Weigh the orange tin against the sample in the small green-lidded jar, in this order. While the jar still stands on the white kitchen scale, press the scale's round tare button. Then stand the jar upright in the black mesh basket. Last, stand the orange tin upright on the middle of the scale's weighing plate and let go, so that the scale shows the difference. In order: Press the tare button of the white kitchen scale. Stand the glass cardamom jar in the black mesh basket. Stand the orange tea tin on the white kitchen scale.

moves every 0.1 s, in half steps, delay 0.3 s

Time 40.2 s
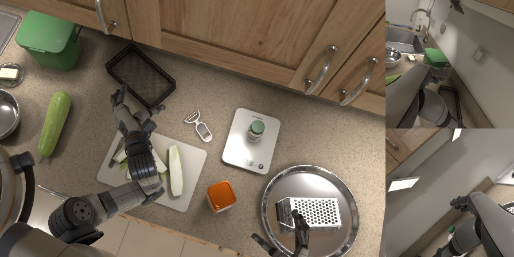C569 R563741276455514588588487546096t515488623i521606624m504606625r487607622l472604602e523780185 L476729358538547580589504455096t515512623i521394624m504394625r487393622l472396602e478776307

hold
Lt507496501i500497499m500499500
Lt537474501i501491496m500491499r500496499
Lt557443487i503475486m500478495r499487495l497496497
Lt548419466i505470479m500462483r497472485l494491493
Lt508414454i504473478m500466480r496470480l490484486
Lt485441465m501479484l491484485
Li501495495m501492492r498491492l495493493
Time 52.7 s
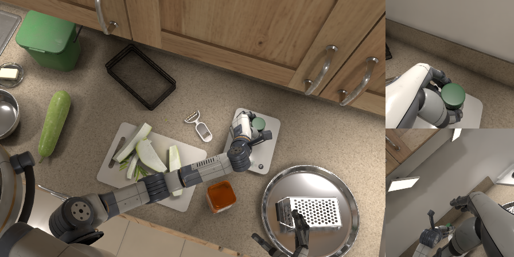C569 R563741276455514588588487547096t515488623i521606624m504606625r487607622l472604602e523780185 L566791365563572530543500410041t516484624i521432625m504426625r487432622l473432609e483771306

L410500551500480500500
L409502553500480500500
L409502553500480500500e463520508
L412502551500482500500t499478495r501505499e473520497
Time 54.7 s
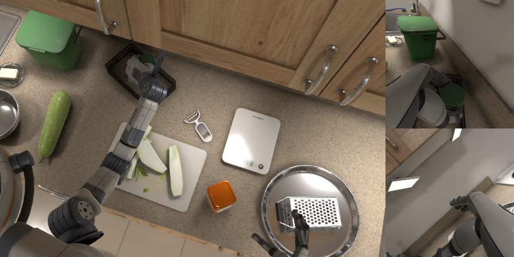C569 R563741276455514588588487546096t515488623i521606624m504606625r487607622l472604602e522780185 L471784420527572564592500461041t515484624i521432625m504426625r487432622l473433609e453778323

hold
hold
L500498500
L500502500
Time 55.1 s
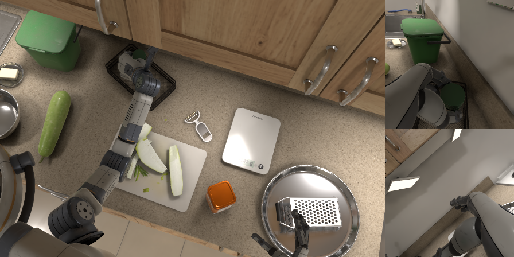C569 R563741276455514588588487547096t515488623i521606624m504606625r487607622l472604602e522780185 L465785423524572565594500465041t515484624i521432625m504426625r487432622l473433609e453777324

L501518504
L504538507
L502556508
L501566504
L500556500
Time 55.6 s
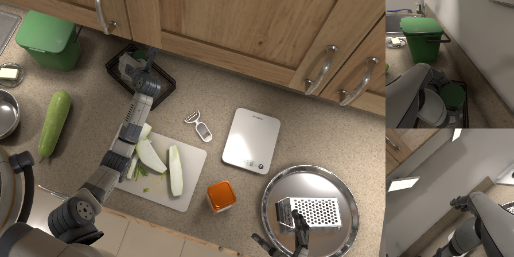C569 R563741276455514588588487547096t515488623i521606624m504606625r487607622l472604602e522780185 L466787423524572565594500465041t515484624i521432625m504426625r487432622l473433609e453777323

L500538500t499478496i500511498m501506498
L500524500
L500518498
L500508500
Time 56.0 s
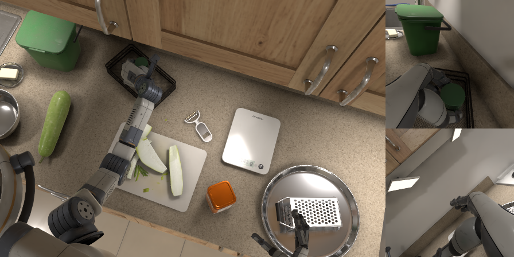C569 R563741276455514588588487547096t515488623i521606624m504606625r487607622l472604602e522780185 L466800424524572565594500465041t515484624i521432625m504426625r487432622l473433609e453779322

hold
hold
Lt500483497i499508498m500504499r501504499
Lt500494499i500503499m500501499r500501500
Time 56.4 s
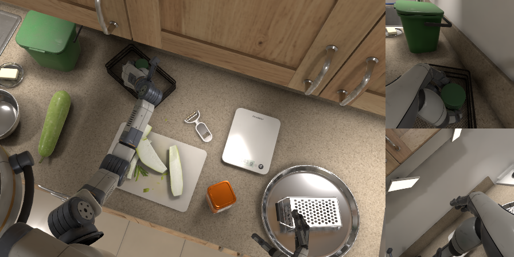C569 R563741276455514588588487547096t515488623i521606624m504606625r487607622l472604602e522780185 L466803424524572565594501465042t515485624i521432626m504426625r487432622l473433609e452780321

Lt500501500i500499500m500499500r500499500l500499500
Lt500503500i500497500m500497500r500497500l500496500
Lt499505500i500495500m500495500r500495500l500494500
Lt499514500i500478499m500485500r500484500l499479500
L500500500t500510500i500481499m500489500l500483500
Lt500503500i500489499r500487499l501490499
L500498500l501497499
L499484496i500501500
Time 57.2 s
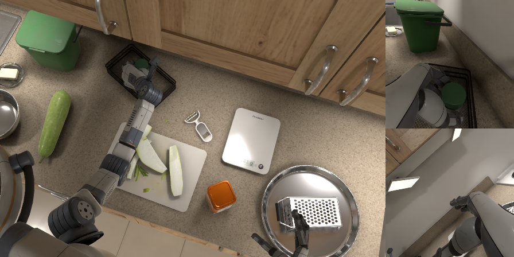C569 R563741276455514588588487547096t515488623i521606624m504606625r487607622l472604602e522780185 L466803424524572565594500465057t515492624i521422626m504418625r487424623l472422610e452780321

L498468492t500499500l500498500
L495452485
L489442478
L488440470
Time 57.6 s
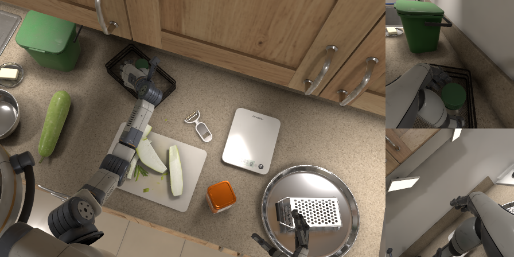C569 R563741276455514588588487547096t515488623i521606624m504606625r487607622l472604602e522780185 L466802424524572565594500465069t515496624i521411625m504412625r487411622l473411609e452780321

L487446468e489508494
L490458473
L492474483
hold
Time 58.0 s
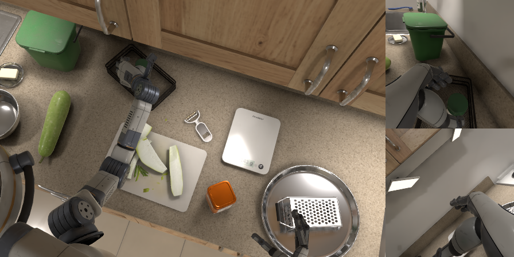C569 R563741276455514588588487547096t515488623i521606624m504606625r487607622l472604602e522780185 L464790419524572565594500465069t515495624i521411625m504412625r487411622l473411609e452781319

hold
L500500500
hold
hold
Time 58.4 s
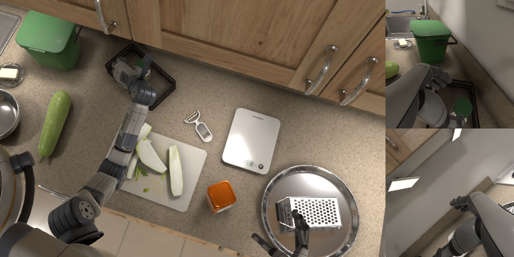C569 R563741276455514588588487547096t515488623i521606624m504606625r487607622l472604602e522780185 L462784415524572565594500465069t515495624i521411625m504412625r487411622l473411609e451782319

R500494500e500494500 L500492500e500492500
R500480500e500480500 L500480500e500480500
R500466500e500466500 L500468500e500466500
R500458500e502458500 L500458500e500458502
R500448500e504454501 L500448500e503454504
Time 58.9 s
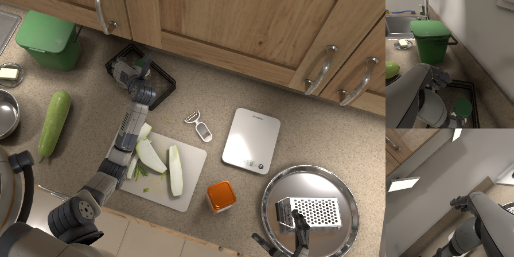C569 R563740276455514588588487547096t515488623i521606624m504606625r487607622l472604602e523780185 L462782415524572565594500465069t515495624i521411625m504412625r487411622l473411609e451782319

R500450500e504456501 L500450500e503456504
R500456500e502458500 L500454500e500458502
R500462500e500460498 L500462500e500460500
R500460500e498460500 L500462502e500460500
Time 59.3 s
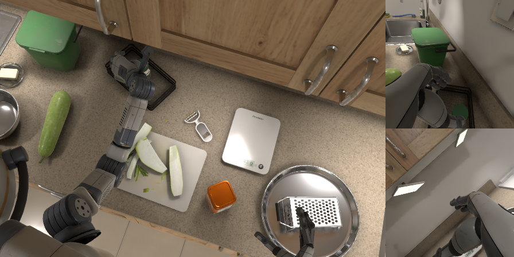C569 R563730276455514588588487547096t515488623i521606624m504606625r487607622l472604602e523771185 L462772415524572565594500465069t515495624i521411625m504412625r487411622l473411609e451773319

R500458500e500458500 L500458500e500458500
R500460500e500460500 L500460500e500460500
R500460500e500460500 L500460500e500460500
R500458500e500460500 L500458500e500458500
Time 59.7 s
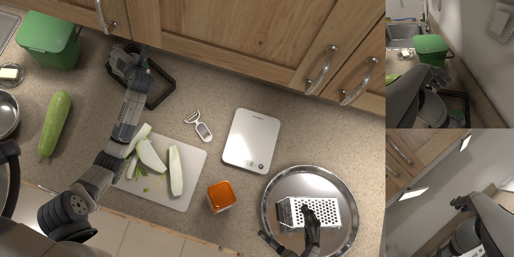C569 R563721276455514588588487547096t515488623i521606624m504606625r487607622l472604602e523761185 L462763415524572565594500465069t515495624i521411625m504412625r487411622l473411609e451764319

R500462500e498460500 L500460500e500460500
R500464500e498462500 L500464500e500462498
R500470500e494464499 L500472500e497464496
R500482500e494476499 L500484500e497474496
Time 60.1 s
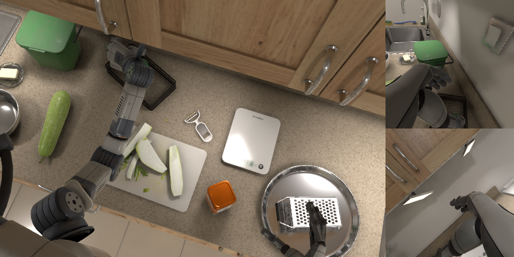C569 R563711276455514588588487547096t515488623i521606624m504606625r487607622l472604602e523752185 L462754415524572565594500465069t515495624i521411625m504412625r487411622l473411609e451755319

R500496500
hold
hold
hold
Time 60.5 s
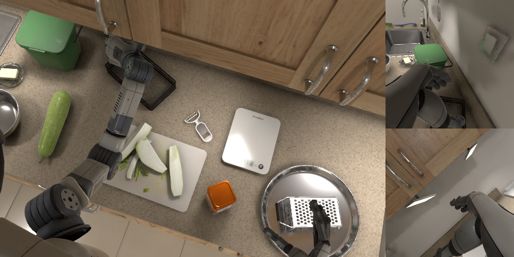C569 R563706276455514588588487546096t515488623i521606624m504606625r487607622l472604602e522745185 L462749415524572565594500465069t515495624i521411625m504412625r487411622l473411609e450747319

hold
L507502484500502498500t500510500i500490500m500489500r500489500l500492497
L515508466500506500500t500517498i500484499m500482500r500486500l500487495
L526516446500512500500t500514498
L534520428500518500500i500493499r500493500l499492496
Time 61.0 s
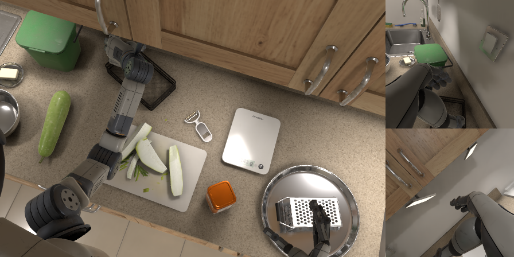C569 R563707276455514588588487547096t515488623i521606624m504606625r487607622l472604602e522745185 L462749415524572565594500465069t515495624i521411625m504412625r487411622l473411609e451747319

L540524416498520500500r500495500l499494497
L543526411498520500500
L545526411498520500500
L543526411498520500500e473522440
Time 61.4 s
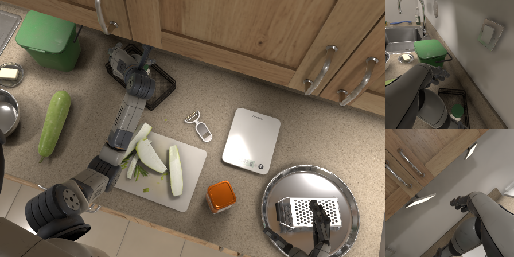C569 R563706276455514588588487547096t515488623i521606624m504606625r487607622l472604602e522745185 L468752403530572563590500457096t515511623i522395624m504394625r487396622l473400604e449753310

L543526411500520500500e452516457
L543526411500520500500e436508478
L543526411498520500500e439502490
L545526411498522500500e446498495
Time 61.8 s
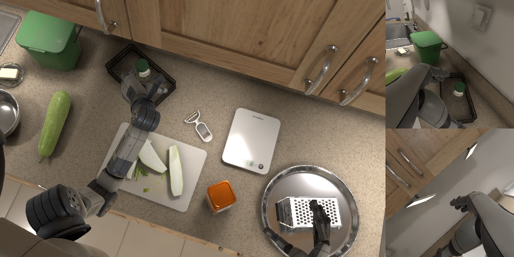C569 R563707276455514588588487547096t515488623i521606624m504606625r487607622l472604602e522745185 L478757383539573557583500444096t515512623i522394624m504394625r487393622l472396602e445759295

L547526409498522500500e459498490
L545526411498520500500e472498492
L545528411498522500500e478498494
L545528411498522502500e487500484
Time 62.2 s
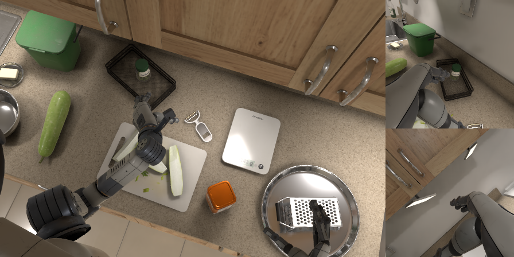C569 R563706276455514588588487547096t515488623i521606624m504606625r487607622l472604602e523745185 L489763363547573550573501432096t515512623i522394624m504394625r487393622l472396602e432760291

L545526411498522500500e498502472
L547526409498522500500e501502484
L547524411500520500500e504502499
L545524413500520500500e510502490
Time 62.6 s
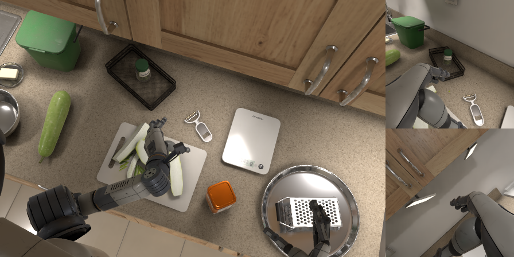C569 R563706276455514588588487547096t515488623i521606624m504606625r487607622l472604602e522745185 L499769344553574542561501421096t515512623i522394624m504394625r487393622l472396602e428760288

L545526411498522500500e513504475
L545526411498522500500e515504472
L541522420498520500500e517502474
L535518432498516500500e516500478
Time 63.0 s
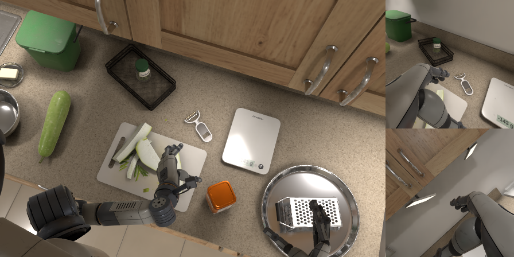C569 R563706276455514588588487547096t515488623i521606624m504606625r487607622l472604602e522745185 L509775323558574533549501413096t515512623i522394624m504394625r487393622l472396602e429761285

L525514452500512500500
L515508472
L506504489498504500500
L502500498498502500500
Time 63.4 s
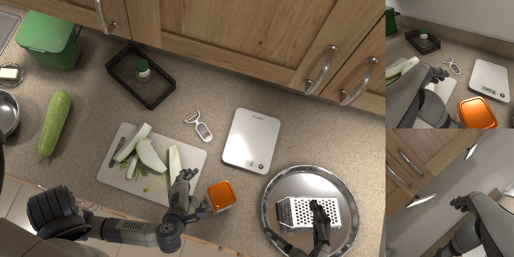C569 R563706276455514588588487547096t515488623i521606624m504606625r487607622l472604602e522745185 L519780305562575524536500407096t515512623i522394624m504394625r487393622l472396602e433761279

hold
L500500500
hold
hold
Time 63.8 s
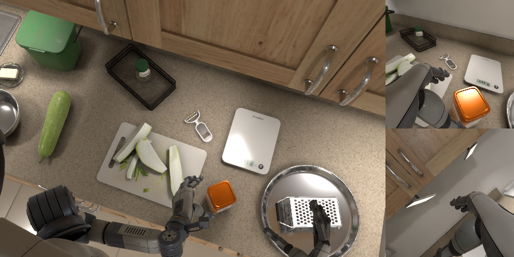C569 R563706276455514588588487546096t515488623i521606624m504606625r487607622l472604602e522745185 L521781302563575521532500405096t515512623i522394624m504394625r487393622l472396602e434761278

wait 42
L507516503
L517534505e514502518
L528552508e524502530
L533564512e529500521
L529556510
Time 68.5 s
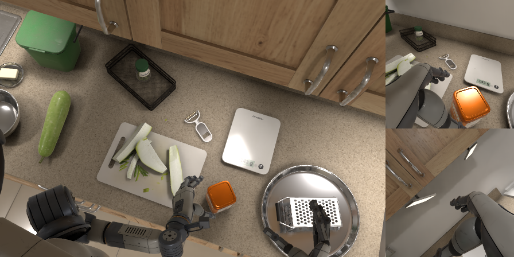C569 R563706276455514588588487547096t515488623i521606624m504606625r487607622l472604602e522745185 L521783302562575522533500405096t515512623i522394624m504394625r487393622l472396602e434761278

L522542508
L517530505
L513520503
L507510503
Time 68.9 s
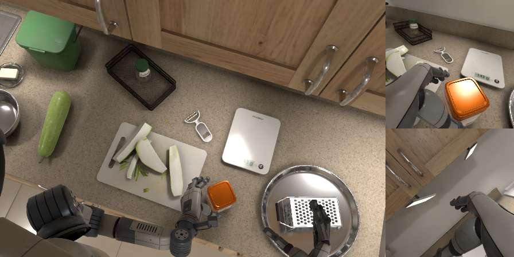C569 R563706276455514588588487547096t515488623i521606624m504606625r487607622l472604602e522745185 L528795304563575522533500406096t515512623i522394624m504394625r487393622l472396602e440762282

hold
hold
hold
hold
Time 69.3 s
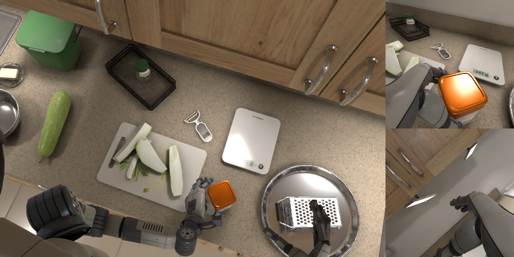C569 R563706276455514588588487546096t515488623i521606624m504606625r487607622l472604602e522745185 L531800305562575522533500406096t515512623i522394624m504394625r487393622l472396602e442762282

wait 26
Lt500489501i499505501m500506500r500505500l500503502
hold
Lt500491501i500507501m500506500r500505500l500503502
Lt500492500i500506500m500506500r500505500l500504502
Lt500497501i500505500m500506500r500505500
Li500504500m500505501r500505500l500503501
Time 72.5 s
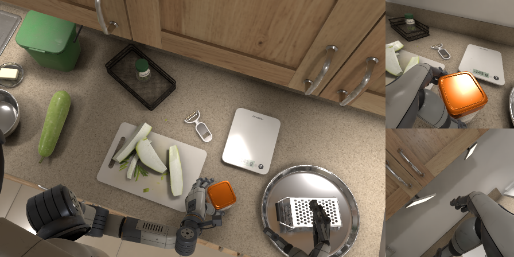C569 R563706276455514588588487547096t515488623i521606624m504606625r487607622l472604602e522745185 L530800305562575522533500405090t515503624i521399625m504399625r487397622l472398604e442762282

Li500505500m500505500r500505500
Li500505500m500505500r500505500l500499500
Lt500501500i500504500m500505500r500505500l500509503
L500502500i500505500m500505500r500505500l500515504
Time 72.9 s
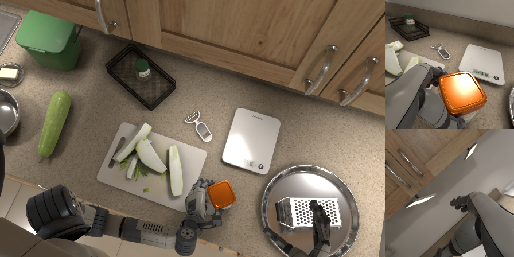C569 R563706276455514588588487547096t515488623i521606624m504606625r487607622l472604602e522745185 L530800305562575522533500405079t515499624i521406625m504406625r487403622l472402606e442762282

Li500499500m500505500r500505500l500502501
Li500499500m500501500r500505500l500506500
Lt501488501i500506500m500502500r500505500l500502500
Lt501476500i500513500m500505499
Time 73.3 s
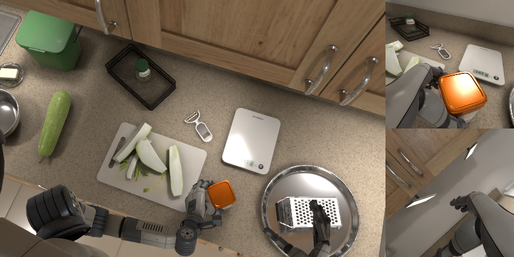C569 R563706276455514588588487547096t515488623i521606624m504606625r487607622l472604602e522745185 L530800305562575522533500406074t515500625i521411625m504412625r487410622l472412609e442762282

L500496500t501470499i500516500m500509499
L500484502i499517500r500504500
L501466504t502473498i499519499m500512499l501502500
L504446509500502498500
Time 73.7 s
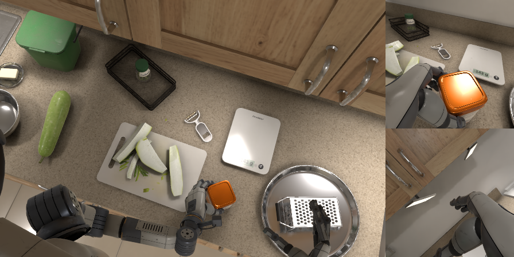C569 R563706276455514588588487547096t515488623i521606624m504606625r487607622l472604602e522745185 L530800305562575522533500405070t515496625i521411625m504412625r487415622l472415609e442762282

L510436520500506500500r501504500
L523442544500508500500
L536460568500508500500e526492548
L543482581502506500500e531488553
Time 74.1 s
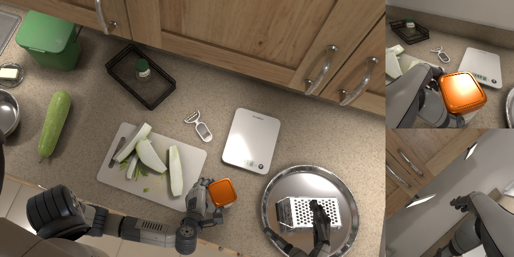C569 R563706276455514588588487547096t515488623i521606624m504606625r487607622l472604602e522745185 L531793306563575521532500405068t514495625i520412625m504413626r487416622l473416609e442762282

L547494588502506498500e533486552
L546502586500508498500
L547502588500508500500
L547502588500506500500
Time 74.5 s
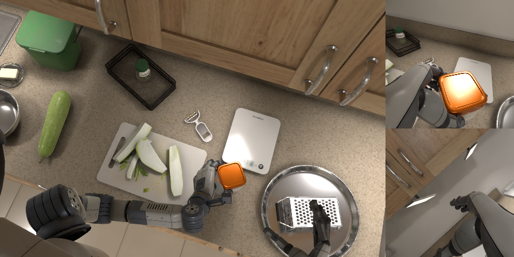C569 R563706276455514588588487546096t515488623i521606624m504606625r487607622l472604602e522745185 L538784319563575518527500404068t515496625i520412625m504413626r488416622l473416609e447760291

L547502590502506500500e543476530
L547504588502506500500e546476523
L544504583500508500500e546470527
L540502575500506500500e545466530
